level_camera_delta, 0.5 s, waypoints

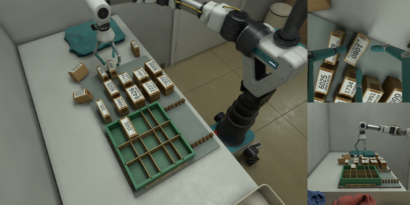R -231 769 809, -1 100 0, 93 0 38, 66, tips 0 -39 200, 34 19 200, -34 20 200. Base. Camera 875, -1 82 57, 100 1 0

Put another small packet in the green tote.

R500531502500501500501t500500500i500501500m500500500 B500500500
